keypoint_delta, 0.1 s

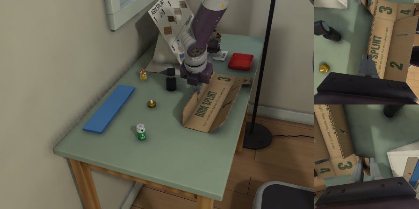R 157 581 1048, -7 98 -17, -90 1 44, 22. L 108 553 858, 12 92 37, 90 5 -43, 2. Base. Camera 620, -4 58 81, 100 6 0

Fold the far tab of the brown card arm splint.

R491511508494500502502499498 L502510501493499502501500497
